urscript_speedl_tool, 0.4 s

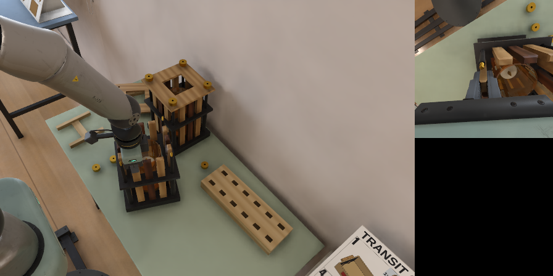R -156 752 489, 0 100 0, -27 0 96, 11. Base. Camera 985, 5 78 62, 100 -6 0

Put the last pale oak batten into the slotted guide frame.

speedl(in_tool([0.000, 0.000, 0.024, 0.00, 0.00, 0.00]), a=5)
rq_move(204)
set_base([0.000, 0.000, 0.000])
